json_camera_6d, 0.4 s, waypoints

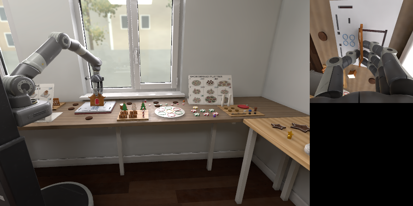R -532 -86 1432, -1 100 9, -7 -9 99, 1, tips 0 -14 175, 30 10 178, 0 10 178, -30 10 178. Base. Camera 505, -1 -95 -32
{"arm": {"position": [-0.532, -0.086, 1.432], "rotation": [-0.998, 0.000, -0.066, -0.066, -0.095, 0.993], "gripper": 0.001, "thumb": [0.000, -0.014, 0.175], "index": [0.030, 0.010, 0.178], "middle": [0.000, 0.010, 0.178], "ring": [-0.030, 0.010, 0.178]}, "base": [0.000, 0.000, 0.000]}

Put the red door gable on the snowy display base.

{"arm": {"position": [-0.532, -0.083, 1.427], "rotation": [-0.998, 0.002, -0.067, -0.067, -0.147, 0.987], "gripper": 0.000, "thumb": [0.000, 0.003, 0.167], "index": [0.030, 0.001, 0.174], "middle": [0.000, 0.001, 0.174], "ring": [-0.030, 0.001, 0.174]}, "base": [0.000, 0.000, 0.000]}
